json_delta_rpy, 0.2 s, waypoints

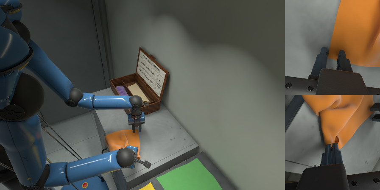R 388 -186 46, 37 40 -84, 57 62 54, 2. L 490 -24 22, 0 -1 -100, -93 36 -1, 25. Base. Camera 178 -635 880, 38 66 -65, 87 -50 0

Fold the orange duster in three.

{"right": {"position": {"x": -0.2, "y": 0.2, "z": 0.1}, "grip": 0.00}, "left": {"position": {"x": -0.1, "y": -0.1, "z": -6.4}, "rotation": {"roll": 0.1, "pitch": -0.1, "yaw": -0.1}}}
